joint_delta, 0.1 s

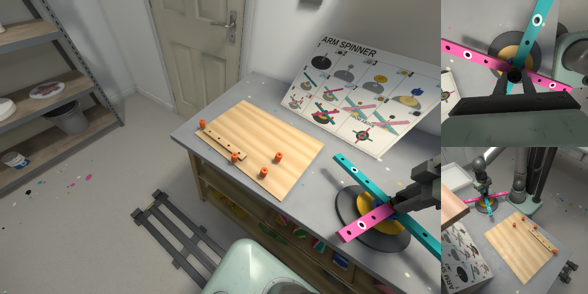R joints -36 -13 -39 118 -9 72 93, 360 -54 116, 0 0 -100, -100 3 0, 30. Torso joints 306. Base. Camera -8 196 491, 49 38 -78, 61 -79 0

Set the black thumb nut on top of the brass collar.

R536507527501509497643510 B500500500
